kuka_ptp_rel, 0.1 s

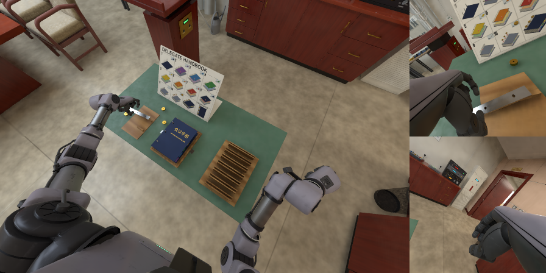R joints 0 -10 120 -44 -67 32, 477 -336 223, 31 -26 -91, 70 -59 41, 15, tips 15 31 125, 22 61 125, 5 62 125, -12 62 121, -31 63 110. L joints 13 47 59 64 -49 -20, 473 642 40, -1 -11 -99, -99 -14 2, 19, tips 15 -23 108, 23 -70 110, 5 -43 74, -11 -40 66, -27 -38 59. Torso joints 519. Base. Camera 212 25 807, 35 17 -92, 43 -90 0

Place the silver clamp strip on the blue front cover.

L: PTP_REL {A1 0.76, A2 -0.56, A3 -1.57, A4 0.11, A5 0.35, A6 -1.32}
L: GRIP(18.6)
